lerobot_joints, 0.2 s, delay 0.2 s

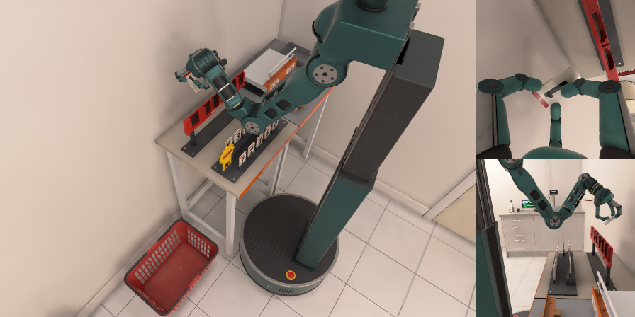R joints -8 26 118 -48 -101 -121, 559 -38 251, 44 -8 -89, -27 94 -22, 36, tips 0 -32 137, 15 9 132, -25 14 137. Torso joints 715. Base. Camera -11 757 1086, 24 -53 -81, -89 -45 3
{"j1.pos": -7.5, "j2.pos": 25.8, "j3.pos": 118.3, "j4.pos": -47.9, "j5.pos": -101.3, "j6.pos": -120.9, "grip.pos": 24, "thumb_x.pos": 0.0, "thumb_y.pos": -32.4, "thumb_z.pos": 136.9, "index_x.pos": 15.3, "index_y.pos": 8.8, "index_z.pos": 131.8, "middle_x.pos": -25.1, "middle_y.pos": 14.5, "middle_z.pos": 136.8, "t1.pos": 714.7, "forward.pos": 0.0, "left.pos": 0.0, "turn_left.pos": 0.0}

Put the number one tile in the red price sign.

{"j1.pos": -11.7, "j2.pos": 14.8, "j3.pos": 129.3, "j4.pos": -53.1, "j5.pos": -91.3, "j6.pos": -111.3, "grip.pos": 14, "thumb_x.pos": 0.0, "thumb_y.pos": -25.0, "thumb_z.pos": 132.8, "index_x.pos": 15.3, "index_y.pos": 9.0, "index_z.pos": 131.8, "middle_x.pos": -15.4, "middle_y.pos": 7.7, "middle_z.pos": 131.5, "t1.pos": 714.6, "forward.pos": 0.0, "left.pos": 0.0, "turn_left.pos": 0.0}
